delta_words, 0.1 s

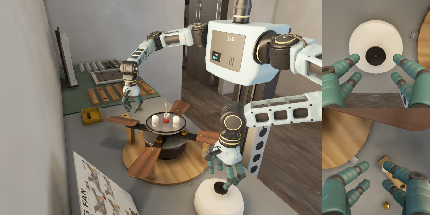R -156 505 982, 0 100 0, -98 0 21, 22, tips 19 -19 131, 19 19 131, -19 19 131, -19 -19 131. L 195 505 497, 0 100 0, -42 0 91, 54, tips 19 35 131, 19 -35 131, -19 -35 131, -19 35 131. Base. Camera 631, 0 46 89, 100 1 0

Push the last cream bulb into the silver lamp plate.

R left 22 down 46 away 37 ccw 7 open 1t499500500i500500500m500500500r500500500 L right 0 close 1i500500500m500500500r500500500 B500500500
